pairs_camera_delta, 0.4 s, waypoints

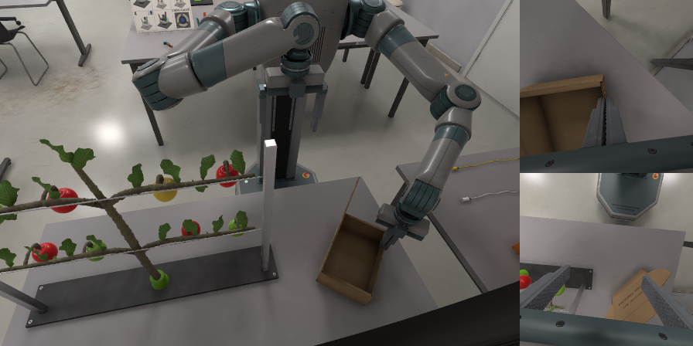R 77 -121 739, -1 66 75, 99 -10 10, 128. L 406 233 894, -1 66 75, 88 37 -31, 2. Camera 887, 1 -66 -75

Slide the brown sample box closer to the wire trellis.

R: position x=+0 y=+0 z=+0 rotation rx=-0.1 ry=+0.0 rz=+0.0 | L: position x=-21 y=+19 z=-17 rotation rx=-0.6 ry=+20.1 rz=+21.9 grip=-2
